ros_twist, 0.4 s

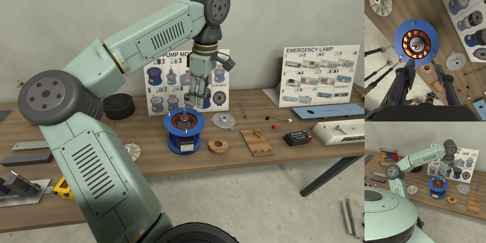R 670 55 224, 0 0 -100, 96 -28 0, 48. Base. Camera 237 18 514, 71 16 -68, 22 -98 0

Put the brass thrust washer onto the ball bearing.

twist: {linear: {x: 0.082, y: -0.235, z: -0.084}, angular: {x: -0.02, y: 0.01, z: -0.56}}
gripper: {position: 0.055}
cmd_vel: {linear: {x: 0.000, y: 0.000}, angular: {z: 0.000}}
